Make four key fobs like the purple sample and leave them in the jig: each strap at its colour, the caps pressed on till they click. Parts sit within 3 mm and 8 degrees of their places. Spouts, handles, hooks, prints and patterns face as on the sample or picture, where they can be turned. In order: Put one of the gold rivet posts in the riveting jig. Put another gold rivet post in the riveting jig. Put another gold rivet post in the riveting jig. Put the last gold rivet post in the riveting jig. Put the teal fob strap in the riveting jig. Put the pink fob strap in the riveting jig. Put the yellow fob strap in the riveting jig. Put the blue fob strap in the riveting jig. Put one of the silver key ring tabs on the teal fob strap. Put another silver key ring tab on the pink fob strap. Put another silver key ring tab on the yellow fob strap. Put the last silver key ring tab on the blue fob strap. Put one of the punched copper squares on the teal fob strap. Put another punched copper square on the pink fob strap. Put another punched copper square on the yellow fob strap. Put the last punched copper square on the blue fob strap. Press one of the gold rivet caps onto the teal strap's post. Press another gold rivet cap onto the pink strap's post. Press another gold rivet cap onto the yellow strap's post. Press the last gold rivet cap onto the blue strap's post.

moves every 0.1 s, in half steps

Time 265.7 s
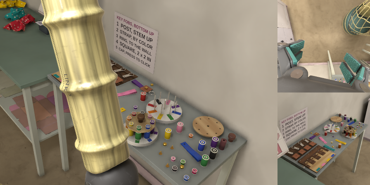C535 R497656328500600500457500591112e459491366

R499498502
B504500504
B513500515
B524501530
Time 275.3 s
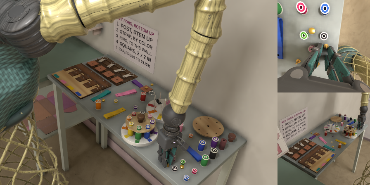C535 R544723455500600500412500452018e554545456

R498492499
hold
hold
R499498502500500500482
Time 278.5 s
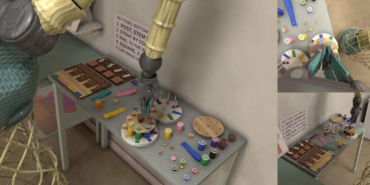C535 R519688491501600499401500487004e533512473

R426494605502520501500e479506566
R426498605502518501500e477510572
R425500606502518501500e473512574
R425500606502518501500e467512580
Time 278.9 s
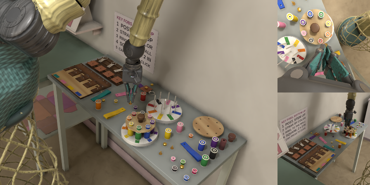C535 R503687513500600499400500501004e527513490

R425500606502518501500e458510581
R426500605502518501500e468518568
R427500608502518501500e470520562
R428500606502518501500e462518566
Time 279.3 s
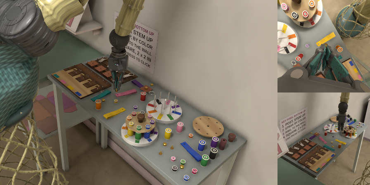C535 R489687533500600499401500513004e519516507

R428502606503518500500e456518567
R424500608503518500500e456520564
R425500606502518501500e458522558
R426500605502518501500e462524556
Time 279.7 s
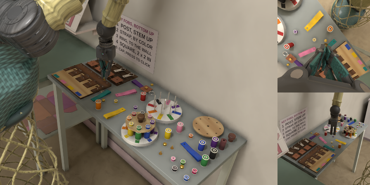C535 R471687558500600499404501528004e509520522

R429500604502518501500e464528553
R428500606502518501500e461530553
R426502605502518501500e457532553
R426502605501518498500
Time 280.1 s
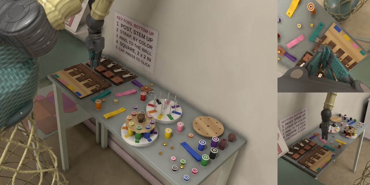C535 R455688581500600499409500541004e500527533

R426504605501520498500
R426510605502520501500e450544555
R429518604502520501500e444546556
R430528603503522500500e438556559
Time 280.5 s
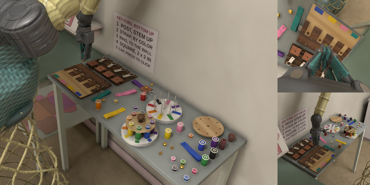C535 R441689600500600499415501553004e490537545

R431538598503522500500e437562556
R438554589503522500500e438572554
R448568576503522500500e450586548
R465574551503520500500e478592534
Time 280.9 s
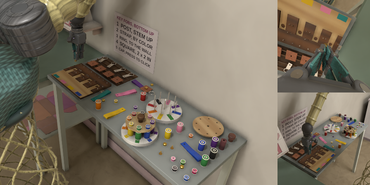C535 R426702621500600499426501567004e478553557

R482572529503516500500e498586520
R495556511503510500500e511566508
R500536503e513544502
R504518501e510522500
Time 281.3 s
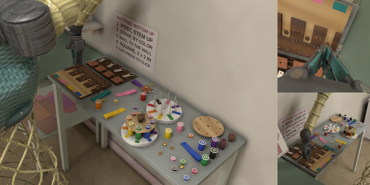C535 R425712624500600500431500572004e479568560

Re506508499
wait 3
R498500499
hold
hold
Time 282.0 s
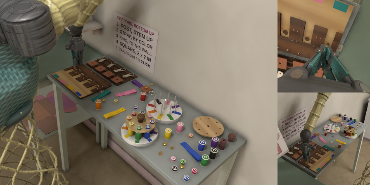C535 R425713623500600500430500572004e479569560

R501500498
hold
hold
hold
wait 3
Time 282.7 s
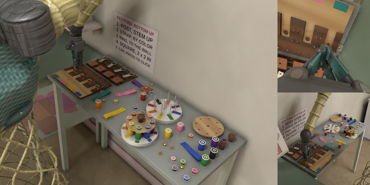C535 R425713623500600500430500572004e479569560

R499502502
R499504502
R498506503
R496508505
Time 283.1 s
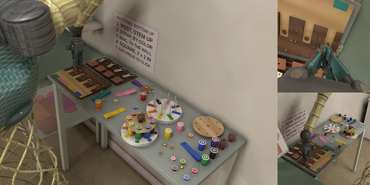C535 R425714624500600500430500572004e479570560

R496510505
R496508505
R496508505
R496508505
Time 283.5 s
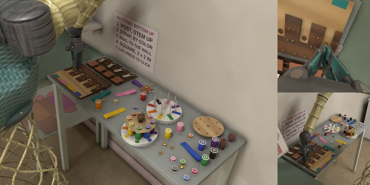C535 R424716625500600500430500572004e478572560

R498510503
R500510503
R502510501
R500510500
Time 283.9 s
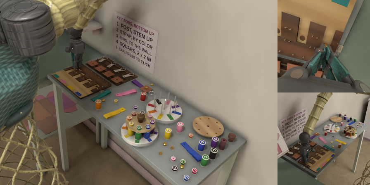C535 R424718625500600500430500572004e478574561

R500510500
R500510500
R500500500
hold
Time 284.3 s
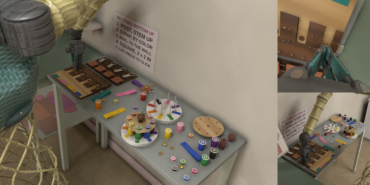C535 R424719625500600500431500572003e478575561

hold
hold
hold
hold
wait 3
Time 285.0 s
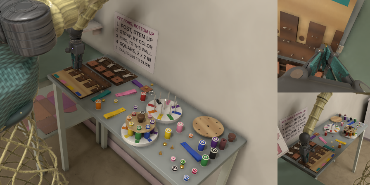C535 R424719625500600500430500572003e478575561

R500498500500502500510
R500498500500502500507
hold
hold
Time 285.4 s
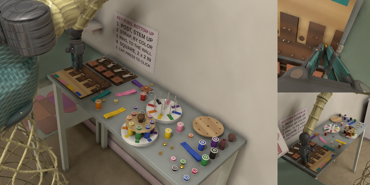C535 R424719625500600500431500573013e478575561

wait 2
R500490500
R500478500
R501456498
R504434495500502500504
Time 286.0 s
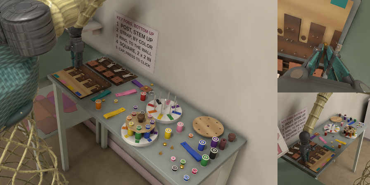C535 R424714625500600500431500573013e479571560

R512412484e519424481
R522402469500504500506
R540408448500506500500
R555426428
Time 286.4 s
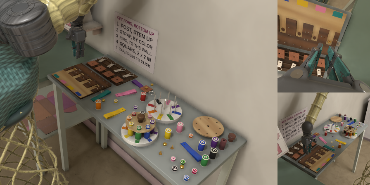C535 R429695619500600501433500575019e485553554

R568452413499504502500e557426445
R575474404497504500500
R576490399497504500500
R577498400498504499500e553458447
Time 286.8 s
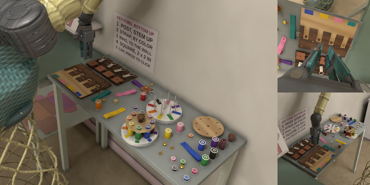C535 R444688599500600501435499576019e498539542

R580502397498504499500e549458446
R577500400497504500500e544460446
R576500399497504500500e546464444
R577500400498504499500e544468443
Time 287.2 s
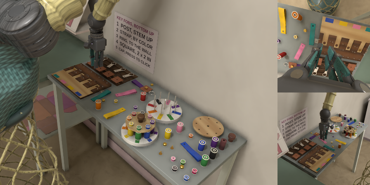C535 R461688578500600500438499578019e507530530

R578500399498504499500e544470440
R576500399498504499500e544474440
R575500401500504500500e543474437
R575500401498504499500
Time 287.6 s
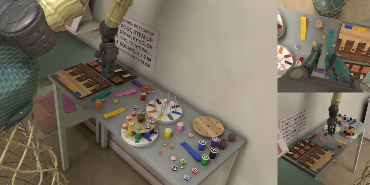C535 R477688556500600501440499580019e517524516

R577500400498504499500
R577500400498504499500
R576500402498504499500
R575500401498504499500
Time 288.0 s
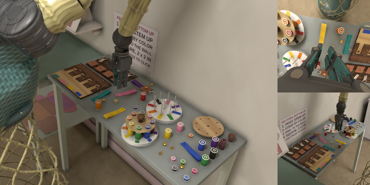C535 R494688535500600501442499582019e527520499

R575500401498504499500
R576500402498504499500e540490408
R576498402498504499500e534488406
R577500400498504499500e525486412
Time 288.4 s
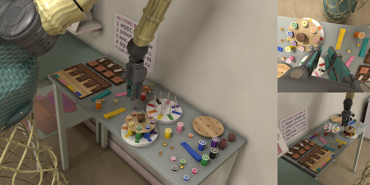C535 R508688516500600501444499583019e536518478

R576500402498504499500e515484422
R576500402e509482430
R576500402498504499500e502482442
R577504400e500486456
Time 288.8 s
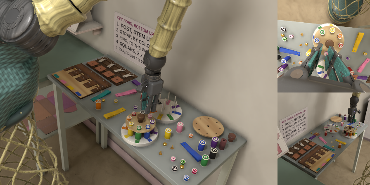C535 R527688492499600501447499585019e539515462

R575520406498504499500e511506461
R571540413498504499500
R557566428498504499500
R543582445498506499500e556588420
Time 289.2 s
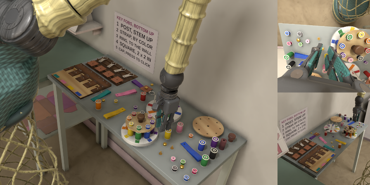C535 R541696474499600501449499586019e544521452

R525582466e553594420
R512570484e540582438
R502548497498502499500e526560457
R499528502e514538473
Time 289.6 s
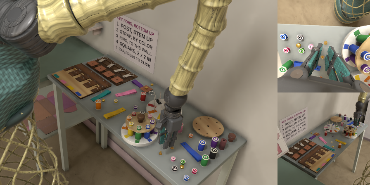C535 R545712468499600500452500588019e552538440

R498510503e507518483
R497502500e503506492
R499498502501500498500e500502500
R500500500e500500497
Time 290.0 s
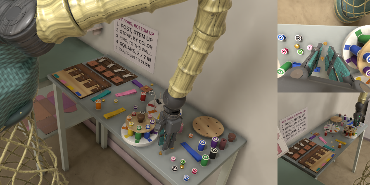C535 R545713469500600500452500588019e553540439

Re500500497
hold
hold
hold
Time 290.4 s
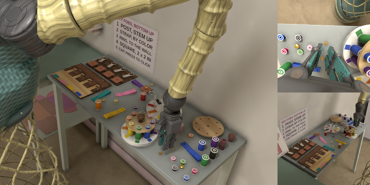C535 R545713469500600500452500588019e553540438

hold
hold
hold
hold
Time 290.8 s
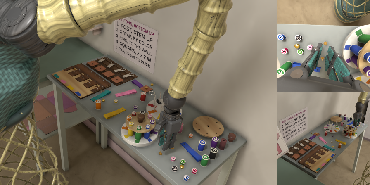C535 R545713469500600500452500588019e553540438

R498498503
hold
R499500502
hold
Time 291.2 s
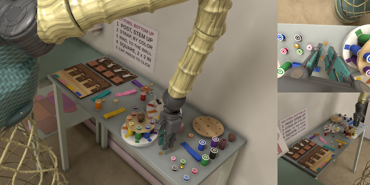C535 R545713469500600500452500588019e553540439

hold
hold
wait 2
R500506500
R500516500
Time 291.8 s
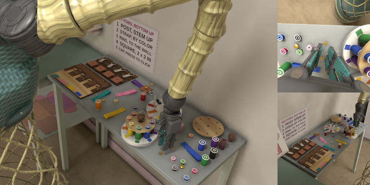C535 R545714469500600500452500588019e553540439

R500528500
R500534500e513538485
R500528500e511534485
R500516500e506522492
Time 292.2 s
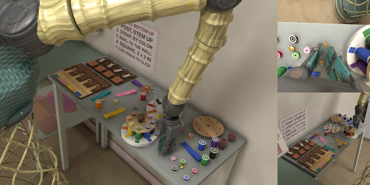C535 R545721469500600500452500588019e556547437

R499506502e502510497
Re501504496
hold
R498500499500500500481
